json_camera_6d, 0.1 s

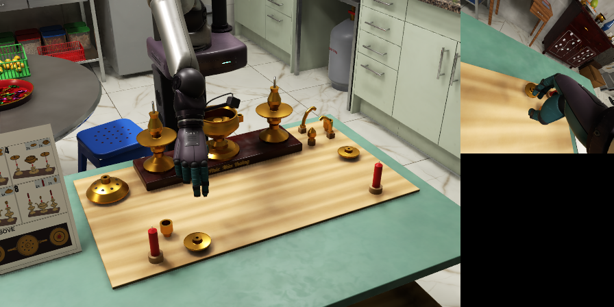R -68 75 1247, 3 86 51, 6 50 -86, 30, tips 15 24 125, 24 70 126, 6 70 125, -10 40 66, -22 39 59. Base. Camera 809, -3 -86 -50
{"arm": {"position": [-0.068, 0.075, 1.247], "rotation": [0.998, -0.056, 0.032, 0.056, 0.505, -0.861], "gripper": 0.030, "thumb": [0.015, 0.024, 0.125], "index": [0.024, 0.070, 0.126], "middle": [0.006, 0.070, 0.125], "ring": [-0.010, 0.040, 0.066], "little": [-0.022, 0.039, 0.059]}, "base": [0.000, 0.000, 0.000]}

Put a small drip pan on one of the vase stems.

{"arm": {"position": [-0.074, 0.127, 1.213], "rotation": [0.998, -0.054, 0.038, 0.060, 0.498, -0.865], "gripper": 0.030, "thumb": [0.015, 0.024, 0.125], "index": [0.024, 0.070, 0.126], "middle": [0.006, 0.070, 0.125], "ring": [-0.010, 0.040, 0.065], "little": [-0.021, 0.039, 0.058]}, "base": [0.000, 0.000, 0.000]}
